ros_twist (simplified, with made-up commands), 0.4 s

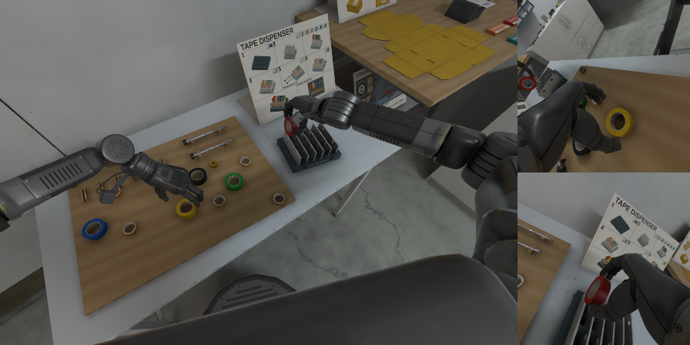R 564 -245 147, 21 13 -97, 97 11 23, 54, tips 15 12 124, 23 81 125, 6 81 125, -10 42 56, -22 42 51. L 405 135 77, 0 -2 -100, 33 94 -1, 82, tips 15 2 124, 24 -95 125, 6 -95 125, -10 -40 66, -21 -39 59. Base. Head -13 56. Camera 65 -16 678, 53 -12 -84, -22 -97 0

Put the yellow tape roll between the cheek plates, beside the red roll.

right_twist: {linear: {x: 0.017, y: -0.026, z: -0.055}, angular: {x: -0.15, y: -0.07, z: -0.01}}
right_gripper: {position: 0.039}
right_thumb: {thumb_x: 0.000, thumb_y: 0.000, thumb_z: 0.000}
right_index: {index_x: 0.000, index_y: 0.000, index_z: 0.000}
right_middle: {middle_x: 0.000, middle_y: 0.000, middle_z: 0.000}
right_ring: {ring_x: 0.000, ring_y: 0.000, ring_z: 0.000}
right_little: {little_x: 0.000, little_y: 0.000, little_z: 0.000}
left_twist: {linear: {x: 0.002, y: 0.003, z: -0.029}, angular: {x: 0.02, y: 0.00, z: -0.01}}
left_gripper: {position: 0.082}
left_thumb: {thumb_x: 0.000, thumb_y: 0.000, thumb_z: 0.000}
left_index: {index_x: 0.000, index_y: 0.000, index_z: 0.000}
left_middle: {middle_x: 0.000, middle_y: 0.000, middle_z: 0.000}
left_ring: {ring_x: 0.000, ring_y: 0.000, ring_z: 0.000}
left_little: {little_x: 0.000, little_y: 0.000, little_z: 0.000}
cmd_vel: {linear: {x: 0.000, y: 0.000}, angular: {z: 0.000}}
head: {pan: 0.00, tilt: 0.00}
